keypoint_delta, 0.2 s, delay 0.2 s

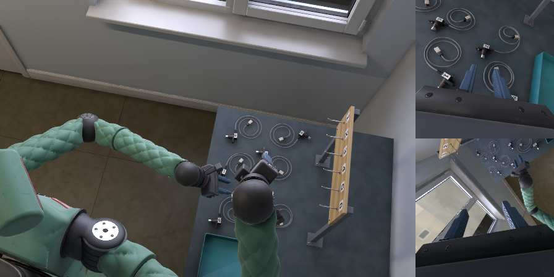R 151 1067 375, 15 78 60, -59 56 -58, 70. L 130 1696 525, 73 68 -1, 2 -4 -100, 33. Camera 1791, 3 92 39, 100 -3 0

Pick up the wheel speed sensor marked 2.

R493464502496495506484491515 L544540505506493498507493498
